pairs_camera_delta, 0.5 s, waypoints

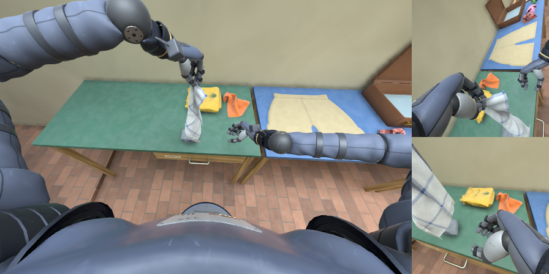R 111 -3 620, -64 37 67, 7 -84 53, 27, tips 15 27 124, 21 68 125, 4 70 125, -12 70 122, -28 72 109. L -37 -177 444, 7 47 88, -74 62 -27, 0, tips 16 -44 122, 21 -55 125, 4 -57 125, -13 -51 122, -28 -53 109. Base. Head 3 58. Camera 1527, 0 -53 -85

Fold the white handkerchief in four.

R: position x=-59 y=+15 z=+26 rotation rx=+0.3 ry=-9.4 rz=-1.0 grip=-3 thumb thumb_x=+0 thumb_y=+2 thumb_z=+0 index index_x=+0 index_y=-2 index_z=+0 middle middle_x=+0 middle_y=-1 middle_z=+0 ring ring_x=+0 ring_y=-2 ring_z=+0 little little_x=+1 little_y=-2 little_z=+0 | L: position x=+0 y=+1 z=+0 thumb thumb_x=+0 thumb_y=-8 thumb_z=-3 index index_x=-1 index_y=+6 index_z=-2 middle middle_x=-1 middle_y=+2 middle_z=-1 ring ring_x=+0 ring_y=+0 ring_z=+0 little little_x=+0 little_y=+0 little_z=+0 | base forward=+0 left=+0 turn_left=+0.0 | head pan=-0.2 tilt=+0.0
